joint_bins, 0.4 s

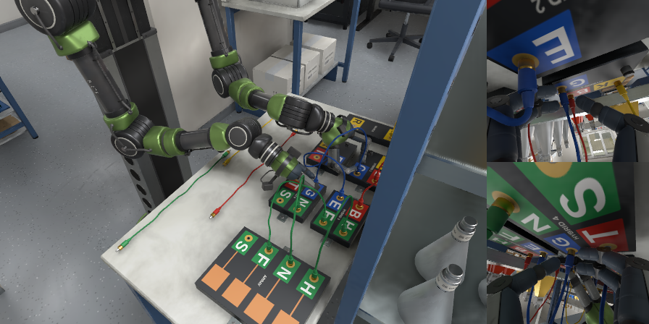R joints -20 5 103 155 45 71, 635 -11 40, 51 47 -72, -82 52 -25, 22, tips 0 -19 130, 12 22 131, -12 18 130. L joints -20 14 91 125 64 104, 704 110 42, 69 -7 -72, 37 89 26, 23, tips 0 19 130, 12 -23 132, -12 -18 131. Torso joints 626. Base. Camera 878 -567 689, -48 55 -69, 79 61 -7

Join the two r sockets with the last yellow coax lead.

123 125 157 129 163 97 40 128 128 128 128 124 128 128 128 128 122 132 161 133 167 73 40 128 128 128 128 132 127 128 128 128 128 128 128 128
